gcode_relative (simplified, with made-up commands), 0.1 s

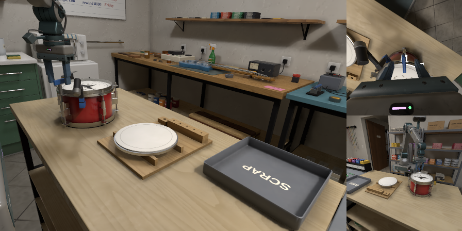R 370 344 190, 1 1 -100, -61 80 0, 56. Base. Camera 198 -491 381, 60 70 -37, 77 -63 6

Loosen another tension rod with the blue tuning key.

G91 G1 X0.2 Y4.8 Z1.0
